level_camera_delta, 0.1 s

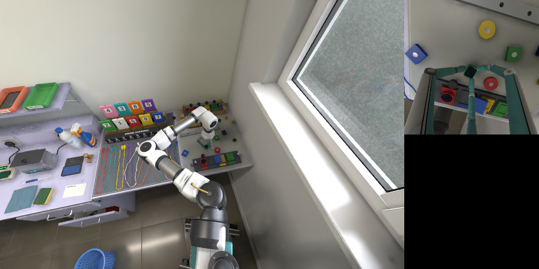R 36 961 536, -2 100 -2, 100 2 -2, 31, tips 0 -22 199, 19 11 199, -19 11 199. Base. Head -84 56. Camera 997, 0 83 55, 100 0 0

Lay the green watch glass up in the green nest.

R570489470498490501485t500507498i490494497m510494497 B500500500 E500500
